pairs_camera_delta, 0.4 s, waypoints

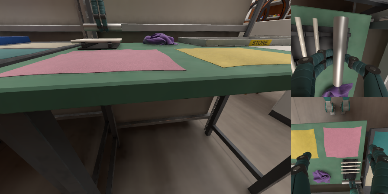R -51 -284 44, 0 85 52, -99 8 -13, 126, tips 0 -75 146, 12 74 147, -12 74 147. L -175 -297 441, -3 72 69, -15 -69 71, 19, tips 0 17 145, 12 -19 146, -12 -19 146. Base. Head -9 31. Camera 45, 0 -85 -52

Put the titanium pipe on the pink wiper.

R: position x=+36 y=+0 z=+6 grip=-25 thumb thumb_x=+0 thumb_y=+16 thumb_z=-1 index index_x=+0 index_y=-18 index_z=-1 middle middle_x=+0 middle_y=-18 middle_z=-1 | L: position x=+11 y=+18 z=-44 rotation rx=-2.0 ry=+0.2 rz=-0.3 grip=-14 thumb thumb_x=+0 thumb_y=-12 thumb_z=-4 index index_x=+0 index_y=+8 index_z=-3 middle middle_x=+0 middle_y=+9 middle_z=-3 | base forward=+0 left=+0 turn_left=+0.0
